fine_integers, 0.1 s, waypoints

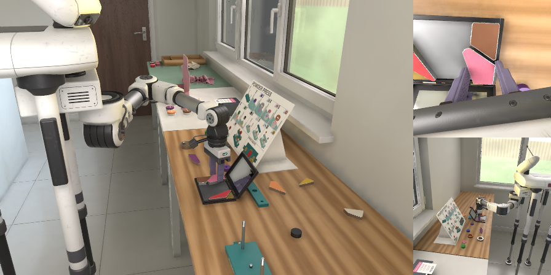R 604 -8 30, -1 0 -100, -12 99 0, 45. Base. Camera 206 -1015 617, 31 87 -38, 94 -34 0
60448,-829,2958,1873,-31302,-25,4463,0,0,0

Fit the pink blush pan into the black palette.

60392,-851,2958,1995,-31267,-20,4973,55,27,0
